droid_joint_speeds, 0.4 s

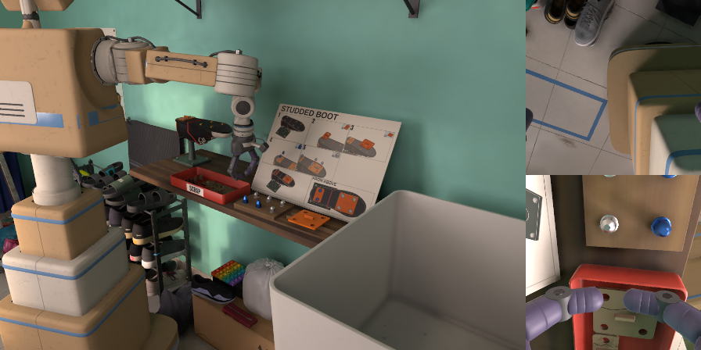R joints 97 108 -107 125 -73 -7 -50, 202 -508 825, 14 6 -99, -90 42 -11, 14, tips 0 -16 130, 0 15 131. L joints 3 16 -35 119 35 -115 93, 272 218 727, 0 0 -100, 0 -100 0, 126, tips 0 75 146, 0 -74 147. Torso joints 462. Base. Camera -911 -860 1269, 91 24 -35, 25 -97 0

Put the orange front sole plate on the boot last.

[-0.33, 0.42, 0.22, -0.61, 0.22, 0.18, -1.05, 0.89, 0.000, 0.000, 0.000, 0.000, 0.000, 0.000, 0.00, 0.00, 0.00, -0.01, 0.00, 0.00, 0.00, 0.00, 0.000, 0.000, 0.000, 0.000, 0.000, 0.000, 0.001, 0.000, 0.000, 0.000]
